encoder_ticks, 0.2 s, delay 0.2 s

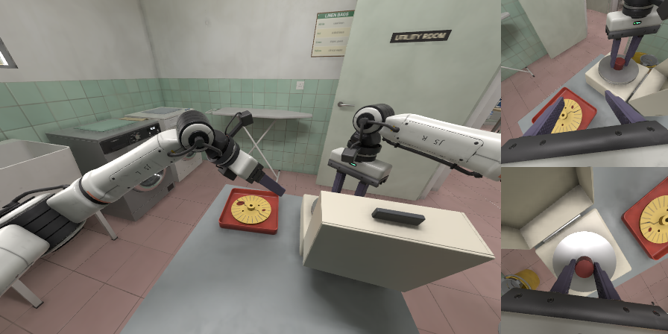R joints 101 33 -92 71 -83 96 -90, 563 -224 139, 0 0 -100, 79 61 0, 43. L joints 77 30 -59 101 -109 73 16, 570 3 209, 46 -54 -71, -76 -65 0, 100. Torso joints 269. Base. Camera 160 9 484, 87 9 -49, 10 -99 0
3193,2420,998,2852,1108,3144,1027,43,2927,2387,1380,3192,803,2876,2227,100,269,0,0,2048

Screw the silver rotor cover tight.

3198,2420,989,2852,1114,3139,1576,33,2927,2387,1380,3192,803,2876,2228,100,269,0,0,2048
